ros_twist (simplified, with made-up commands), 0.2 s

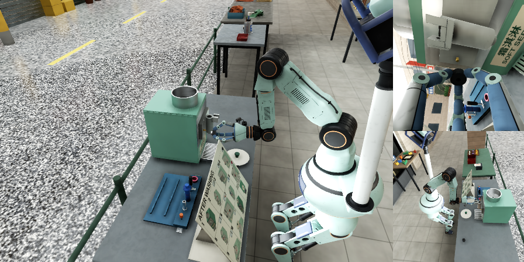R 477 -76 948, 99 13 -7, -11 30 -95, 26, tips 0 -21 146, 18 10 146, -18 10 146. Base. Camera 302 924 1714, 21 -78 -59, -97 -24 -4

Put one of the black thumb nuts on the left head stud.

twist: {linear: {x: 0.050, y: -0.045, z: 0.029}, angular: {x: -0.45, y: -0.19, z: -0.13}}
gripper: {position: 0.011}
thumb: {thumb_x: 0.000, thumb_y: 0.000, thumb_z: 0.000}
index: {index_x: 0.000, index_y: 0.000, index_z: 0.000}
middle: {middle_x: 0.000, middle_y: 0.000, middle_z: 0.000}
cmd_vel: {linear: {x: 0.000, y: 0.000}, angular: {z: 0.00}}
